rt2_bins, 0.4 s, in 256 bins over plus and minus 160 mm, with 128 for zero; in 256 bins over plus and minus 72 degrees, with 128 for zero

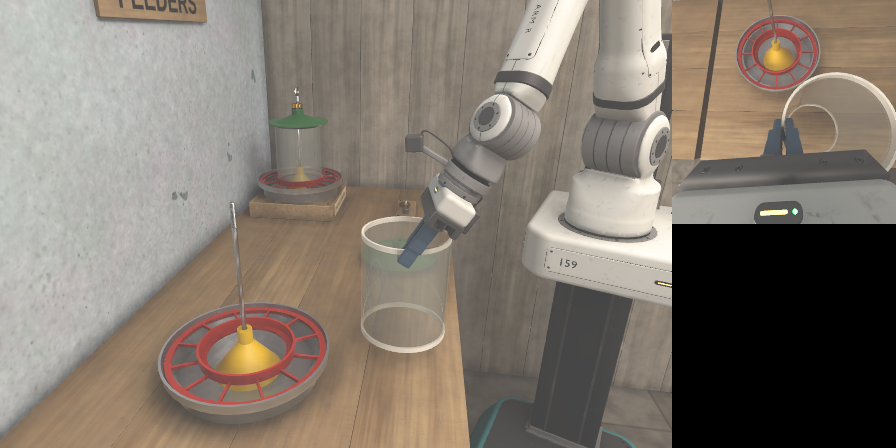R 449 -233 992, 25 -47 -85, -89 -46 -1, 5. Base. Camera 1032 21 1296, -78 -51 -37, -54 84 -1

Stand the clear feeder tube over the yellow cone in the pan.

0 155 99 196 128 128 128 254 128 128 128
